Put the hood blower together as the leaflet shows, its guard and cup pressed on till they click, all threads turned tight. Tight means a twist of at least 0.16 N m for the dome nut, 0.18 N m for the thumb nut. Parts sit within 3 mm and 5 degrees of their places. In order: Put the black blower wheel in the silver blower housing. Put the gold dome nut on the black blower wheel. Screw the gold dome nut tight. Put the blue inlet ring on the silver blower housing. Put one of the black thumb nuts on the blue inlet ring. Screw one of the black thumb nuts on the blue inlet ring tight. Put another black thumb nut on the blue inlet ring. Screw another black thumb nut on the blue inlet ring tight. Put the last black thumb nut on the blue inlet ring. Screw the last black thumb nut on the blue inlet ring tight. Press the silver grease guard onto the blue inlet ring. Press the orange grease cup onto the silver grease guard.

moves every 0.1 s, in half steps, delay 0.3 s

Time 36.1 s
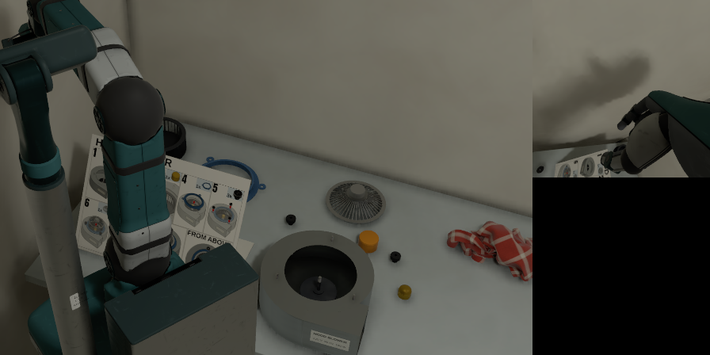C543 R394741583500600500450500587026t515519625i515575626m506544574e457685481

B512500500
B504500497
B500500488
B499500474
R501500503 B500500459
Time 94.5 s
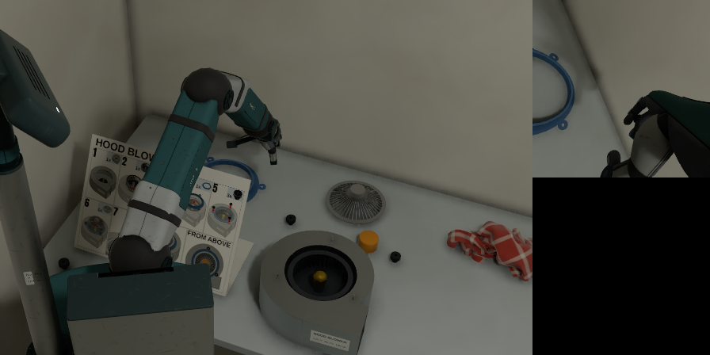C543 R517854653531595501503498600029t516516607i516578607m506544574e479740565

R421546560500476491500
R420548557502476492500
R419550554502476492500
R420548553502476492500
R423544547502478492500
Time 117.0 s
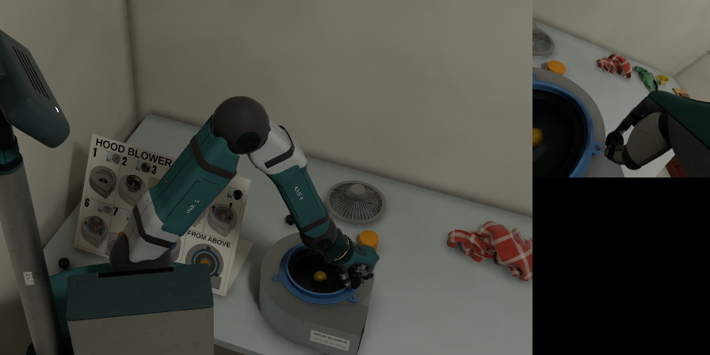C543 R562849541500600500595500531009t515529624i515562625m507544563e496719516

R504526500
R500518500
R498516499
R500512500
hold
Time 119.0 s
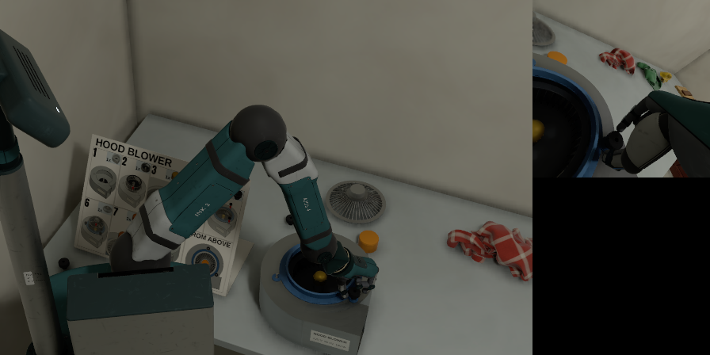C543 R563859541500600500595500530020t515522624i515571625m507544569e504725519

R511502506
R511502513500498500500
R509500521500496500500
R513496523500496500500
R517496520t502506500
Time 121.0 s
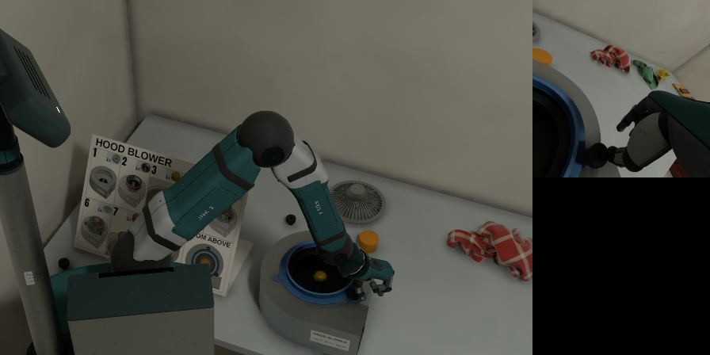C543 R571859540500600500596500528014t513528623i515571625m506544574e507728518

R486500518500496500500t507495501
R493500521500496500500t507499501
R499498524500496500500t507502500
R504496522500496500500t505505500
R510496519t503507499
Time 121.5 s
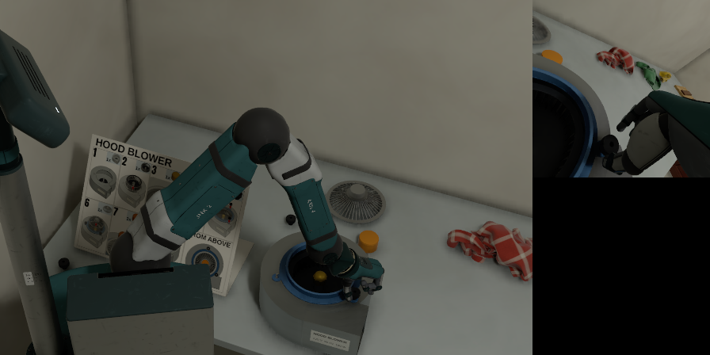C543 R566859541500600500595500530026t513517625i515571625m506544574e505726519

R516500513t500507499
R520502509500500500500t499507499
R523502503t498508499
R522502496500502500500t496508499
R518500487500504500500t494506499
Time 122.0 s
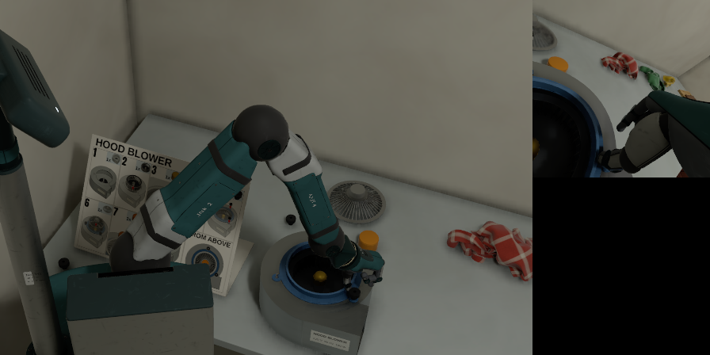C543 R567859546500600500594500533025t520517625i515571625m506544574e505727521

R512500481500504500500t493503499
R507502479500504500500t493500500
R501502478500504500500t494497500
R492500480500504500500t497496501
R487500482t498495501
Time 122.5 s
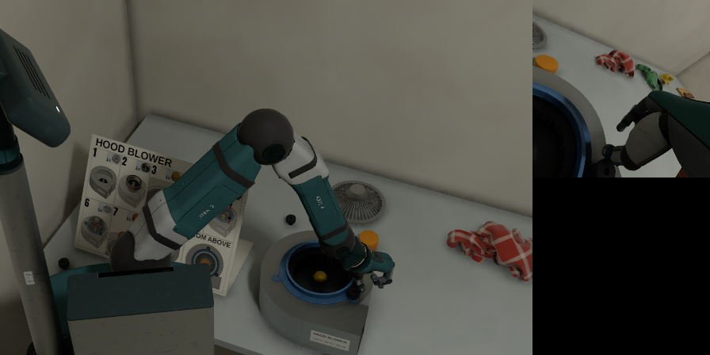C543 R573859545500600500595500530014t518528623i515571625m506544574e507729520

R485500485t500494501
R480502491t501494501
R476502499t502493501
R479500505500498500500t503494501
R483500511500496500500t505496500
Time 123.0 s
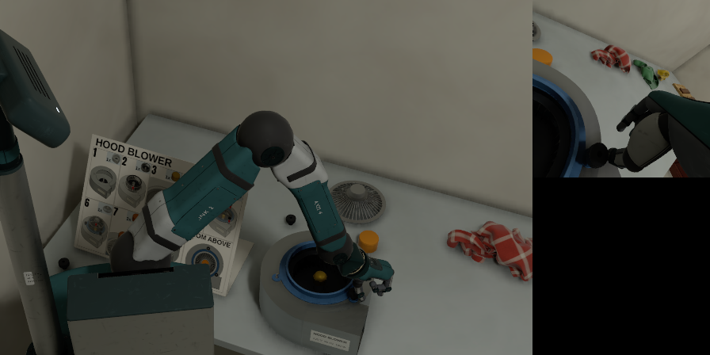C543 R571859540500600500596500528016t512527624i515571625m506544574e507728518

R486500518500496500500
R493500521500496500500t507499500
R499498524500496500500
R506496523500496500500t507504500
R512494520t505506500
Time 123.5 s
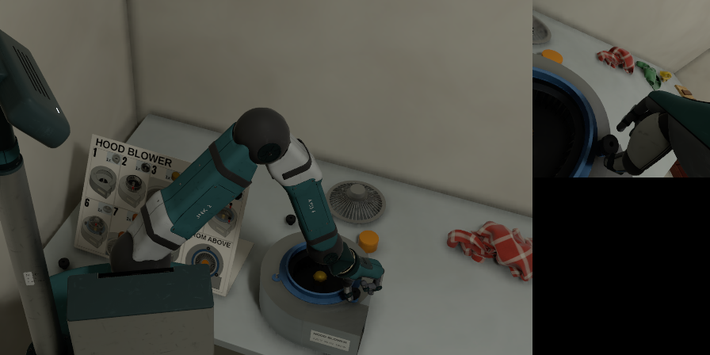C543 R566859541500600500595500530024t511518624i515571625m506544574e505726519

R518498517t503508500
R522502509501500498500t501509500
R523502503t499509499
R522500496500502500500t497509499
R520500488500504500500t494507499
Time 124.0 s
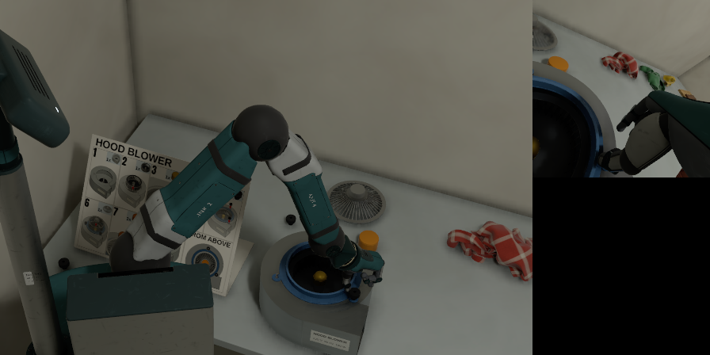C543 R567859546500600500594501533026t519516625i515571625m506544574e505727521

R516500483500504500500t492503500
R508500481500504500500t492500500
R500500479500504500500t494497500
R495500479t497496500
R490502481500502500500t498495500
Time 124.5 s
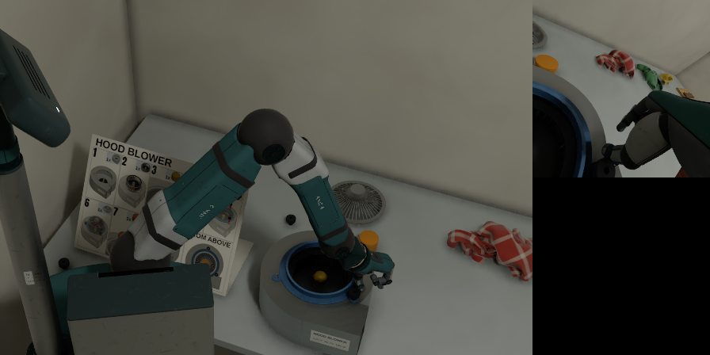C543 R573859545500600500595500530014t518529624i515571625m506544574e507729520

R484500487501502498500t500494501
R482500491t501494501
R487500495
Rt503494501
Rt503494501
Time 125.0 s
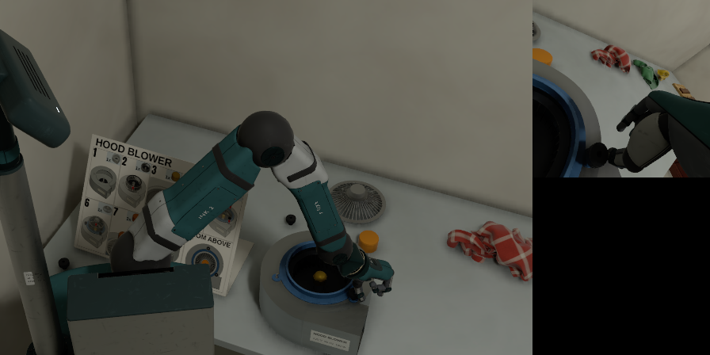C543 R572859540500600500596500528016t512527623i515571625m506544574e507728518

Rt504495501
hold
R495500502t505497500
R486500504
R482500509500498500500t506498500
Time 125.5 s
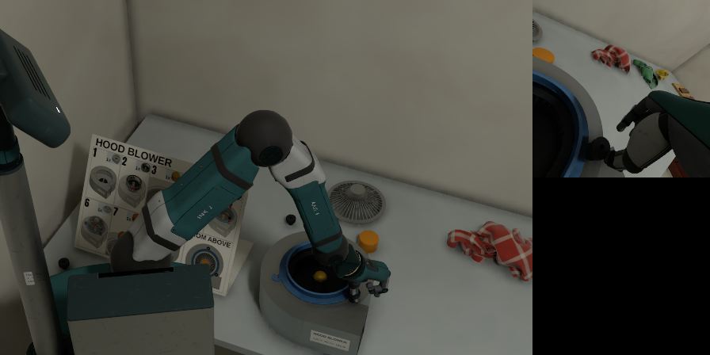C543 R570859539500600500596500527021t512522624i515571625m506544574e506727517

R484500514500496500500
R491500518500496500500t507501500
R498500521500496500500t506503500
R501498523500496500500t505505500
R508496523500496500500t503506500
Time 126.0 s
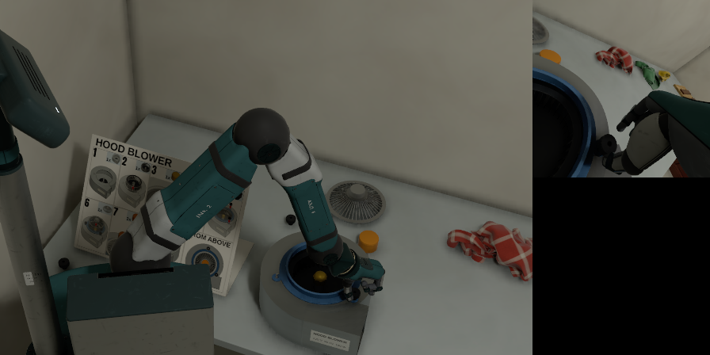C543 R566859541500600500596500529024t514518624i515571625m506544574e505726518

R515494519t502507500
R520498513t500508499
R523502508t498508499
R524502501t497508499
R522502493500502500500t495507499
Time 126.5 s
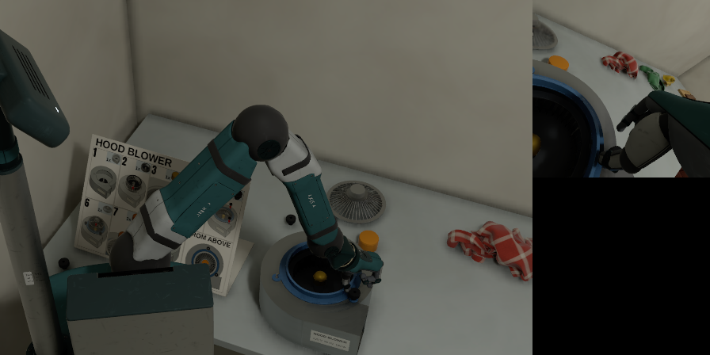C543 R567859546500600500594500533025t519518625i515571625m506544574e505727521

R518500487500504500500t494504499
R512500481500504500500t493501499
R505500478500504500500t494498500
R500500479501504498500t496496500
R492500480501504498500t497495501
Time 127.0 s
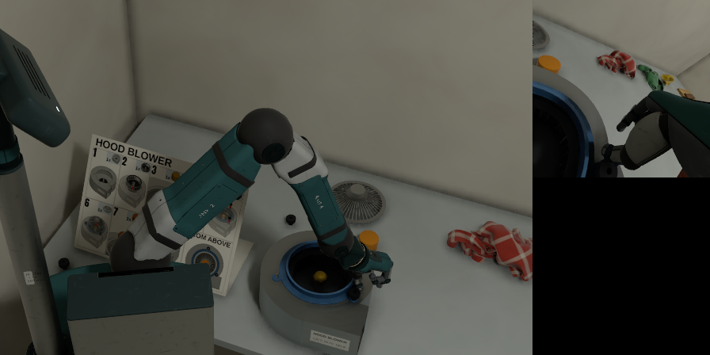C543 R572859545500600500595500531014t519528624i515571625m506544574e507729520

R489500483t499494501
R484500487t500494501
R479500493t501494501
R479500500t502495501
R480500508499498502500t503496501
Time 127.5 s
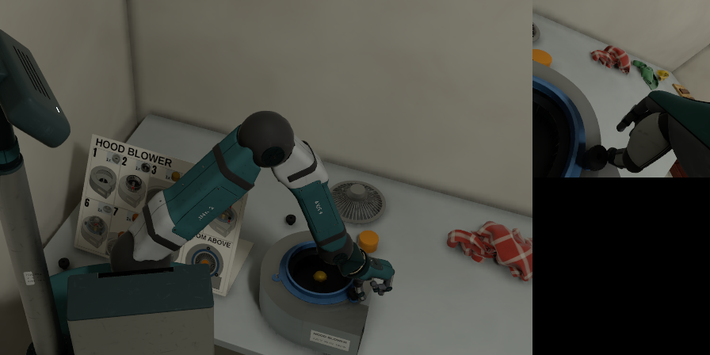C543 R572859540501600500596499527016t512527623i515571625m506544574e507728518

R484500514499496502500t504496501
R488500519500494500500t506498501
R495500522
R501498523500496500500t507502500
R508496523500496500500t506505500
